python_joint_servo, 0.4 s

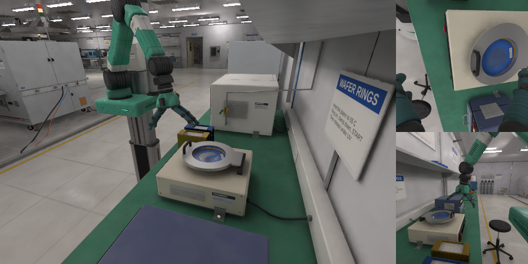R joints -62 34 107 0 27 -27, 301 457 251, 9 18 -98, 1 98 18, 126, tips 19 -101 128, 18 102 129, -18 101 130, -18 -101 130. Torso joints 937. Camera 947 792 554, -86 -30 -41, -32 95 -2
arm.servo_j([-1.084, 0.593, 1.870, 0.006, 0.478, -0.471])
arm.gripper.move(0.126)
arm.move_thumb(0.019, -0.101, 0.128)
arm.move_index(0.018, 0.102, 0.129)
arm.move_middle(-0.018, 0.101, 0.130)
arm.move_ring(-0.018, -0.101, 0.130)
torso.move(0.937)

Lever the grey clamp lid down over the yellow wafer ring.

arm.servo_j([-1.068, 0.519, 1.901, 0.004, 0.527, -0.463])
arm.move_index(0.018, 0.103, 0.128)
arm.move_middle(-0.018, 0.102, 0.129)
arm.move_ring(-0.018, -0.102, 0.129)
